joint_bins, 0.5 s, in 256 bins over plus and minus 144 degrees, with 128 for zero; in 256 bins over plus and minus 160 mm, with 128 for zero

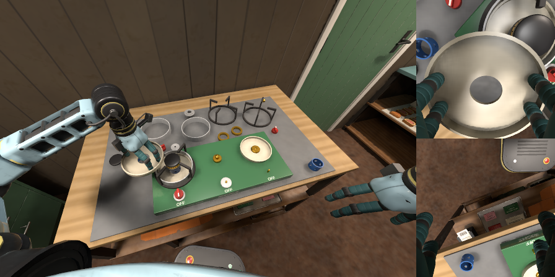R joints 94 107 -84 144 -83 97 127, 274 -348 219, -1 0 -100, 0 100 0, 112, tips 19 -66 131, 19 66 131, -19 66 131, -19 -66 131. L joints 47 66 -44 126 -101 103 -61, 385 263 173, 0 1 -100, -39 -92 0, 92, tips 19 54 131, 19 -53 132, -19 -53 132, -19 54 131. Torso joints 736. Base. Camera 128 9 611, 63 7 -77, 11 -99 0

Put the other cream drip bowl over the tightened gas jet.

128 128 128 128 128 128 128 255 128 128 128 128 128 128 128 128 128 128 128 128 146 110 109 117 128 126 127 255 128 130 127 128 126 127 128 126 128 128 130 128 128 128 128 128
